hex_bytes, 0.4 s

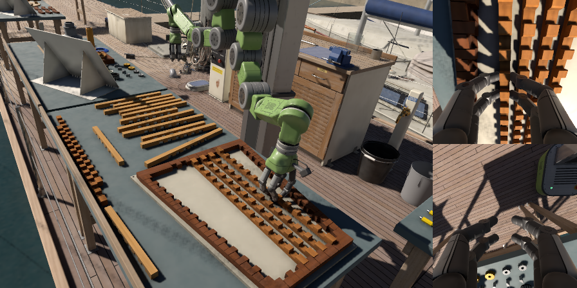R -206 547 1834, 0 100 0, 28 0 -96, 23, tips 18 -19 146, 18 19 146, -18 19 146, -18 -19 146. L 218 597 713, -6 100 -4, -81 -7 -58, 11, tips 18 13 146, 18 -14 146, -18 -14 146, -18 14 146. Base. Camera 633, 4 52 85, 100 -7 0

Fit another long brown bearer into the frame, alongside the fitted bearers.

800800800800800800D208008008008008008008008008008008008007FC80F8438A47EE7FFFF380182681C8007DC8268007D882880082D828800800800
